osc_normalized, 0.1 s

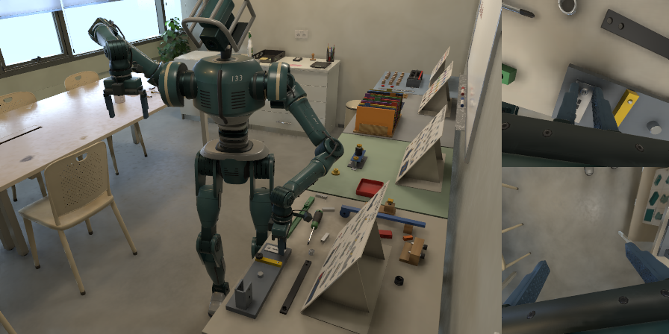R 389 -253 485, 0 0 -100, 0 100 0, 110. L 467 268 39, 0 0 -100, 99 -11 0, 21. Base. Camera 1547 382 925, -87 -17 -46, -18 98 -3

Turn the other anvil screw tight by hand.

[0.000, 0.000, 0.000, 0.000, 0.000, 0.000, -1.00, 0.004, -0.001, 0.001, -0.004, -0.005, 0.283, 1.00, 0.000, 0.000, 0.000]
